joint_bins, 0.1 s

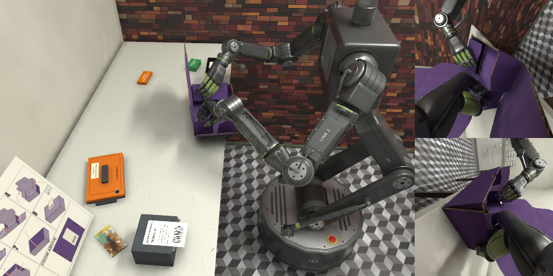R joints 28 28 -24 97 68 -61 -93, 552 -118 852, 70 16 -70, -19 98 3, 47, tips 15 23 123, 19 89 125, 4 80 125, -12 76 122, -27 77 109. L joints 33 34 -37 107 57 -62 -57, 516 107 861, 56 0 -83, -3 100 -2, 0, tips 15 -43 122, 22 -56 125, 5 -54 125, -13 -51 122, -28 -52 109. Torso joints 394. Base. Camera 379 1098 1711, 10 -73 -68, -99 -11 -2

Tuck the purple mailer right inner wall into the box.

134 129 127 124 135 118 131 84 128 125 129 128 135 128 128 131 129 128 128 128 128 128 128 131 127 127 126 131 125 128 0 126 133 130 129 125 129 128 126 129 128 127 129 128 128 128 128 128 128 128
